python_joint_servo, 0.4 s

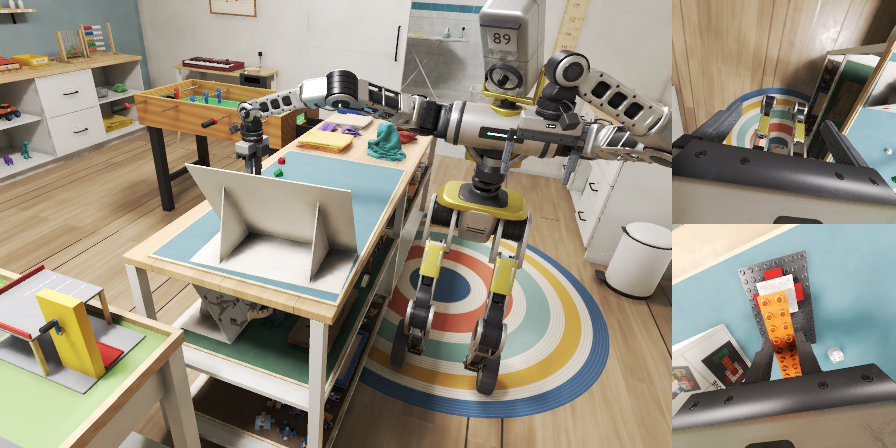R joints 117 39 109 65 53 69 2, 247 -699 133, 0 0 -100, -99 10 0, 31. L joints 107 21 -70 91 -72 115 -103, 398 67 347, 0 0 -100, 0 -100 0, 110. Torso joints 354. Base. Camera 1310 -65 667, -82 -27 -50, -34 94 5
right.servo_j([2.048, 0.681, 1.895, 1.134, 0.928, 1.204, 0.041])
right.gripper.move(0.031)
left.servo_j([1.870, 0.375, -1.221, 1.589, -1.254, 2.008, -1.806])
left.gripper.move(0.110)
torso.move(0.354)
base.move(0.000, 0.000, 0.000)

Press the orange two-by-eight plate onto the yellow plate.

right.servo_j([2.005, 0.705, 1.939, 1.116, 0.939, 1.178, 0.044])
right.gripper.move(0.000)
left.servo_j([1.871, 0.365, -1.224, 1.579, -1.256, 2.009, -1.808])
